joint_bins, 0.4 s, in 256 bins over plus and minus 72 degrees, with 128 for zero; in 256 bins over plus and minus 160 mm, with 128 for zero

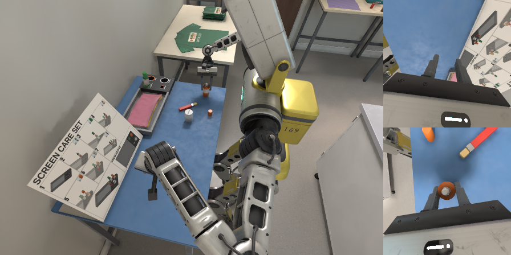R joints 44 94 -69 111 -66 64 -95, 288 -359 55, -8 46 -88, 98 18 0, 37. L joints 110 88 -99 131 -86 77 -49, 362 297 209, 29 -20 -93, 95 0 30, 40. Torso joints 402. Base. Camera 168 583 839, 14 -62 -77, -98 -22 0

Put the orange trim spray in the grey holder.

133 131 136 129 133 137 138 62 128 128 128 128 128 128 128 92 128 128 128 128
